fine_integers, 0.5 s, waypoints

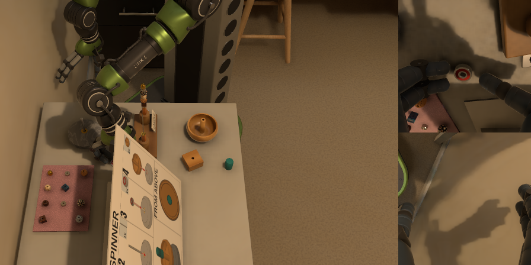R 288 -172 661, 49 0 -87, 86 -15 49, 126, tips 0 -75 146, 12 74 147, -12 74 147. L 482 226 787, 15 -5 -99, -39 91 -10, 32, tips 0 25 130, 12 -24 131, -12 -24 131. Base. Camera 900 814 1961, -46 -34 -82, -67 74 6
28830,-17243,66141,20845,17947,5482,12610,0,-7493,14555,1151,7369,14671,-1152,7369,14672,48164,22631,78690,-6147,29375,-1157,3248,0,2522,12982,1151,-2430,13077,-1151,-2440,13060,0,0,0

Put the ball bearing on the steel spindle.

28825,-17266,66133,20839,17941,5496,12610,0,-7483,14560,1152,7360,14675,-1152,7360,14675,48141,22569,78226,-6149,29363,-1159,2309,0,2008,12928,1152,-1930,13077,-1152,-1940,13059,4,3,-1
